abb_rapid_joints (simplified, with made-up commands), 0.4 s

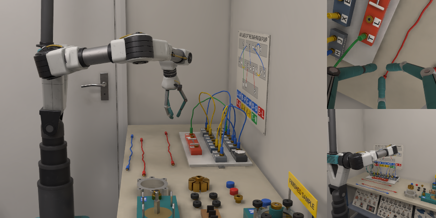R joints 107 29 -107 94 -78 63 69, 557 33 125, 11 25 -96, -99 14 -8, 22, tips 0 -17 200, 14 9 199, -15 9 200. Torso joints 309. Base. Camera 351 -1933 583, 8 97 -21, 100 -8 0
MoveAbsJ [106.8,29.1,-106.7,93.5,-78.3,63.3,68.7], v10, fine, tool0;
g_MoveTo 21.5;
Set_thumb [0.0,-17.0,199.6];
Set_index [14.4,8.7,199.1];
Set_middle [-15.0,9.2,199.6];
Set_torso [309.2];
Set_base [0.0,0.0,0.0];

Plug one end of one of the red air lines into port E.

MoveAbsJ [99.2,33.4,-103.0,94.8,-77.4,56.5,32.5], v80, fine, tool0;
Set_thumb [0.0,-17.4,200.1];
Set_index [14.7,8.9,199.2];
Set_middle [-14.7,9.1,199.5];
Set_base [0.1,0.0,0.0];
